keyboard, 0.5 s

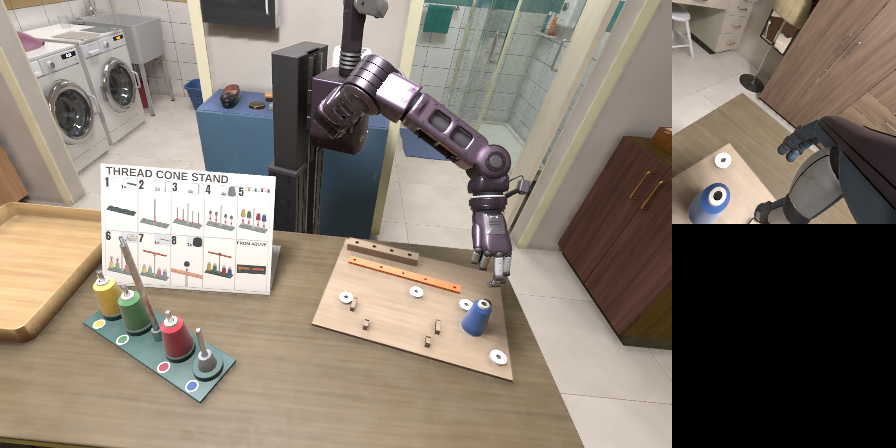R 332 459 480, 11 99 1, -1 1 -100, 53, tips 12 7 105, 20 72 106, 6 72 106, -8 34 56, -18 33 50. Base. Camera 1516, 5 61 79, 100 -7 0

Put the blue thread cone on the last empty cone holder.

> d28 f76 w8 q16 l2
